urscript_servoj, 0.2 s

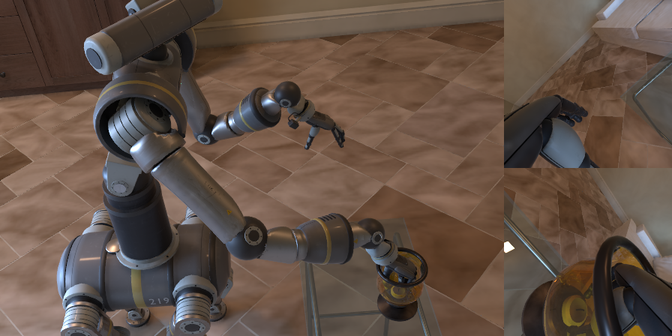R joints 61 29 -50 59 25 -50 27, 726 -281 649, -10 -18 -98, 99 -1 -10, 26, tips 13 13 104, 13 66 106, 5 37 57, -8 34 51, -18 34 45. L joints 31 6 -17 120 -2 -92 18, 586 115 815, 0 0 -100, -100 0 0, 81, tips 13 10 103, 18 -89 104, 3 -89 105, -11 -90 102, -24 -88 86. Torso joints 181. Camera 441 -1170 1816, -4 77 -64, 100 -2 -9
servoj([1.0579, 0.5087, -0.8718, 1.0263, 0.4293, -0.8732, 0.4773]) # right
rq_move(173) # right
set_thumb([0.013, 0.013, 0.104]) # right
set_index([0.013, 0.066, 0.106]) # right
set_middle([0.005, 0.037, 0.057]) # right
set_ring([-0.008, 0.034, 0.051]) # right
set_little([-0.018, 0.034, 0.045]) # right
servoj([0.5460, 0.1114, -0.2946, 2.0904, -0.0397, -1.6002, 0.3110]) # left
rq_move(0) # left
set_thumb([0.013, 0.010, 0.103]) # left
set_index([0.018, -0.089, 0.104]) # left
set_middle([0.003, -0.089, 0.105]) # left
set_ring([-0.011, -0.090, 0.102]) # left
set_little([-0.024, -0.088, 0.086]) # left
set_torso([0.181])

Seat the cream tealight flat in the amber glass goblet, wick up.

servoj([1.0653, 0.5550, -0.8697, 1.1298, 0.4497, -0.9488, 0.4902]) # right
set_middle([0.005, 0.037, 0.061]) # right
set_ring([-0.008, 0.034, 0.052]) # right
set_little([-0.018, 0.033, 0.048]) # right
servoj([0.5451, 0.1116, -0.2945, 2.0881, -0.0394, -1.5984, 0.3112]) # left
